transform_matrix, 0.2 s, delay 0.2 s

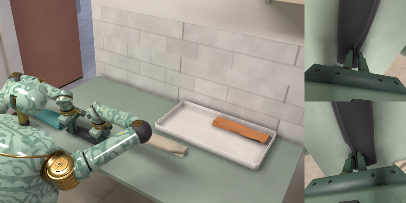R 509 -94 20, 13 0 -99, 99 1 13, 14. L 502 109 21, 15 1 -99, -99 -6 -15, 16. Base. Camera -376 -956 972, 72 48 -50, 56 -83 2
right matrix: -0.013 0.991 0.135 0.509 1.000 0.013 0.004 -0.094 0.002 0.135 -0.991 0.020; gripper: 0.014
left matrix: 0.056 -0.987 0.153 0.502 -0.998 -0.055 0.012 0.109 -0.003 -0.154 -0.988 0.021; gripper: 0.016
base: 0.000 0.000 0.000

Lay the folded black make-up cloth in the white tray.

right matrix: -0.014 0.991 0.134 0.515 1.000 0.014 -0.002 -0.095 -0.004 0.133 -0.991 0.019; gripper: 0.007
left matrix: 0.056 -0.987 0.150 0.508 -0.998 -0.054 0.012 0.110 -0.003 -0.150 -0.989 0.019; gripper: 0.010
